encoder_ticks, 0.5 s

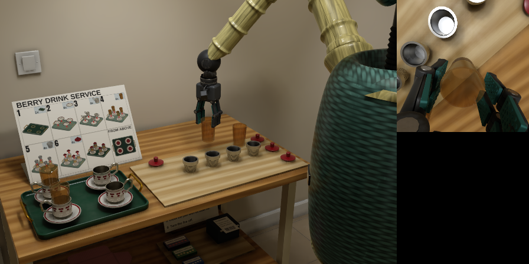R joints 159 41 -24 111 -44 -38 -73, 553 -626 154, 0 -1 -100, 94 -35 1, 56. Torso joints 634. Base. Camera 269 997 809, 18 -90 -39, -98 -19 0
3860,2518,1779,3310,1549,1616,1215,56,634,0,0,2048

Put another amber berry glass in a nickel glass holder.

3775,2451,1914,3278,1605,1593,1281,50,634,0,0,2048
